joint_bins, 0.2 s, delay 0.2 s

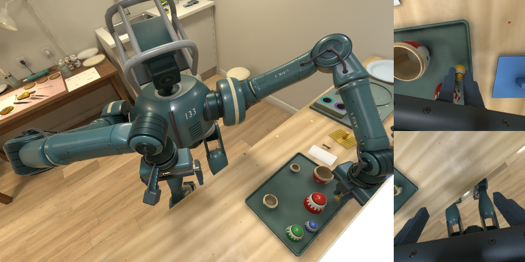R joints 127 15 -89 94 -54 97 -98, 353 1 1048, 0 0 -100, 0 -100 0, 110. L joints -19 126 -10 98 -54 58 -80, 390 491 834, 0 -1 -100, 99 16 0, 15. Torso joints 250. Base. Camera 573 100 1485, -67 -5 -74, 12 98 -17

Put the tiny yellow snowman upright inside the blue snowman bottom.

128 128 128 129 128 127 128 255 155 126 119 154 118 134 88 23 129 128 128 128
